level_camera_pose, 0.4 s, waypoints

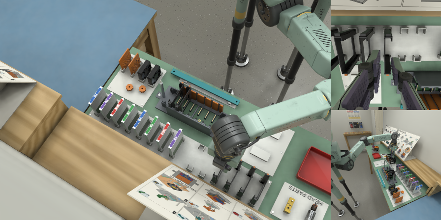R 78 1025 267, 0 100 1, -86 0 51, 18. Base. Camera 1146, -8 92 39, 100 9 0
R520756317500600501414500551018 B500500500

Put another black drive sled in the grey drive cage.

R520766316500600500414499551018
